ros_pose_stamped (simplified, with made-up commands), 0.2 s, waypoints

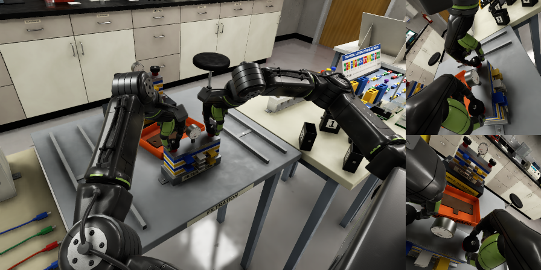R 521 -125 125, 1 0 -100, 95 -31 1, 14, tips 10 25 124, 16 66 125, 7 44 66, -10 40 59, -21 40 54. L 542 5 126, 0 -1 -100, -20 98 -1, 14, tips 19 -26 124, 15 -67 125, 6 -43 66, -10 -40 59, -21 -40 53. Camera 126 369 564, 52 -61 -59, -72 -69 7
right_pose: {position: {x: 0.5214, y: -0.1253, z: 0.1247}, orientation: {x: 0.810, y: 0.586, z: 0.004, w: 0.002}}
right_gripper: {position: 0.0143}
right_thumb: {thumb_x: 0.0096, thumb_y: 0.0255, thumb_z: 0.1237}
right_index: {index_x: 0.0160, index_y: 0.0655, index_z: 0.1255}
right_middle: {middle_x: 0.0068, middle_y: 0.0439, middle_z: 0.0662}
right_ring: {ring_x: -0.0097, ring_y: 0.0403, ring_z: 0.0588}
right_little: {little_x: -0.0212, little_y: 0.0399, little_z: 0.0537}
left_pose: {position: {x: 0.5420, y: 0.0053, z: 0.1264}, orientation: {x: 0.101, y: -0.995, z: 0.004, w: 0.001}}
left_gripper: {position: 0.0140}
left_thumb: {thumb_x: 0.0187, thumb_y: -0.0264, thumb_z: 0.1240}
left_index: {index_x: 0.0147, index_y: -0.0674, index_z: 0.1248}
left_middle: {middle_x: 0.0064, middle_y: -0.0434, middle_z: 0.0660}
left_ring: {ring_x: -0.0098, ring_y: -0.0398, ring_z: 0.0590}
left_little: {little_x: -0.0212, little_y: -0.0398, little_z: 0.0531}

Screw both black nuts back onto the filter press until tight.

right_pose: {position: {x: 0.5205, y: -0.1259, z: 0.1254}, orientation: {x: 0.813, y: 0.582, z: 0.003, w: 0.003}}
right_gripper: {position: 0.0001}
right_thumb: {thumb_x: 0.0216, thumb_y: 0.0465, thumb_z: 0.1177}
right_index: {index_x: 0.0181, index_y: 0.0448, index_z: 0.1188}
right_middle: {middle_x: 0.0068, middle_y: 0.0439, middle_z: 0.0632}
right_ring: {ring_x: -0.0098, ring_y: 0.0412, ring_z: 0.0571}
right_little: {little_x: -0.0212, little_y: 0.0409, little_z: 0.0517}
left_pose: {position: {x: 0.5409, y: 0.0045, z: 0.1273}, orientation: {x: 0.096, y: -0.995, z: 0.004, w: 0.001}}
left_gripper: {position: 0.0002}
left_thumb: {thumb_x: 0.0137, thumb_y: -0.0444, thumb_z: 0.1190}
left_index: {index_x: 0.0178, index_y: -0.0480, index_z: 0.1188}
left_middle: {middle_x: 0.0064, middle_y: -0.0444, middle_z: 0.0631}
left_ring: {ring_x: -0.0098, ring_y: -0.0408, ring_z: 0.0576}
left_little: {little_x: -0.0212, little_y: -0.0408, little_z: 0.0512}
